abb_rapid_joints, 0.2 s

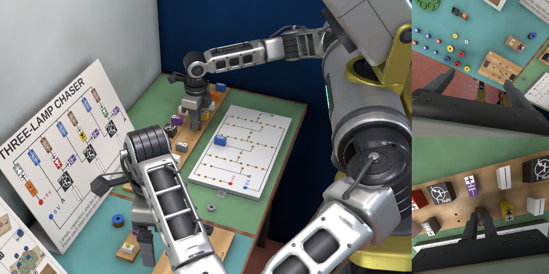R joints 25 57 -37 88 61 -83 32, 414 -398 794, 0 0 -100, -25 -97 0, 15. L joints 65 46 -55 112 80 -111 59, 408 206 1006, 0 0 -100, 0 -100 0, 110. Torso joints 442. Base. Camera 256 757 1704, 8 -77 -64, -99 -12 1
T_ROB_R: MoveAbsJ [25.5,57.3,-36.7,88.2,60.9,-82.9,31.9], vmax, fine, tool0;
T_ROB_R: g_MoveTo 14.9;
T_ROB_L: MoveAbsJ [65.0,46.4,-54.9,112.4,79.8,-111.2,58.8], vmax, fine, tool0;
T_ROB_L: g_MoveTo 110.0;
Set_torso [442.2];
Set_base [0.0,0.0,0.0];

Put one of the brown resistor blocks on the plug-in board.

T_ROB_R: MoveAbsJ [26.1,58.4,-36.1,90.0,61.9,-84.6,32.6], vmax, fine, tool0;
T_ROB_R: g_MoveTo 0.0;
